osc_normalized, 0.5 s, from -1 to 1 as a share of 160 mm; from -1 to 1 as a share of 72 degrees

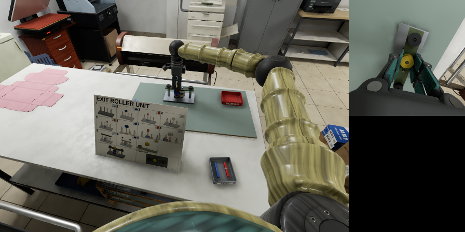R 907 -402 115, 0 -1 -100, 85 -53 0, 27. Base. Head -24 46. Camera 125 -34 726, 64 -28 -72, -41 -91 0

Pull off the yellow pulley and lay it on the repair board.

[-0.057, 0.029, 0.153, 0.000, 0.000, 0.000, 0.99, 0.000, 0.000, 0.000, 0.000, 0.000]
